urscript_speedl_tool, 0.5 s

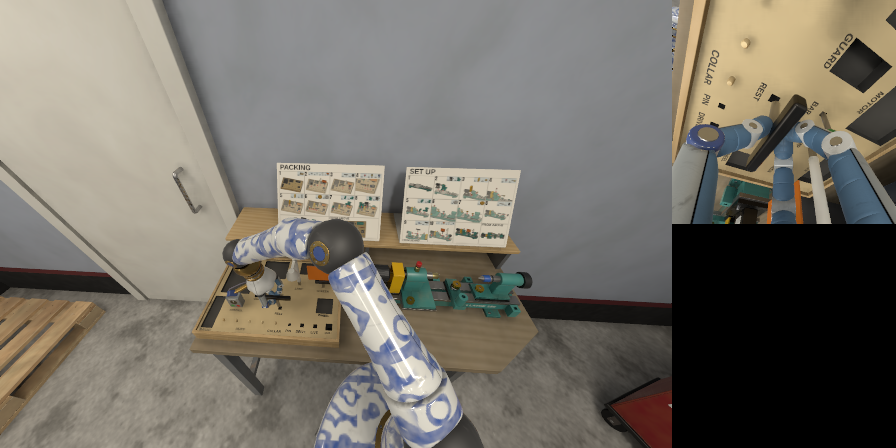R -212 696 408, 18 98 9, 4 -10 99, 5, tips 0 -20 146, 6 2 146, -5 2 146. Base. Head 4 42. Camera 810, 0 67 74, 100 0 0

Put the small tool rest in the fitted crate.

speedl(in_tool([0.001, 0.001, 0.019, 0.07, -0.01, 0.01]), a=5)
rq_move(234)
set_thumb([0.000, 0.000, 0.000])
set_index([0.000, 0.000, 0.000])
set_middle([0.000, 0.000, 0.000])
set_base([0.000, 0.000, 0.000])
set_head([0.00, 0.00])
